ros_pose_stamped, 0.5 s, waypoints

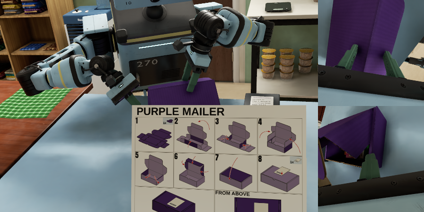R 532 -132 99, 50 51 -70, 29 -86 -42, 0. L 551 34 184, -13 -34 -93, -99 0 14, 60. Base. Camera 1641 -196 695, -88 10 -47, 17 98 -10
right_pose: {position: {x: 0.5322, y: -0.1317, z: 0.0993}, orientation: {x: -0.919, y: -0.076, z: -0.291, w: 0.255}}
right_gripper: {position: 0.0000}
left_pose: {position: {x: 0.5514, y: 0.0342, z: 0.1837}, orientation: {x: 0.703, y: -0.687, z: 0.072, w: 0.172}}
left_gripper: {position: 0.0596}
base: {forward: 0.0000, left: 0.0000, turn_left: 0.000}

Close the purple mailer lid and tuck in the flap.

right_pose: {position: {x: 0.5349, y: -0.1314, z: 0.0982}, orientation: {x: -0.919, y: -0.079, z: -0.263, w: 0.282}}
right_gripper: {position: 0.0001}
left_pose: {position: {x: 0.5517, y: 0.0343, z: 0.1831}, orientation: {x: 0.703, y: -0.687, z: 0.071, w: 0.172}}
left_gripper: {position: 0.0593}
base: {forward: 0.0001, left: 0.0000, turn_left: 0.000}
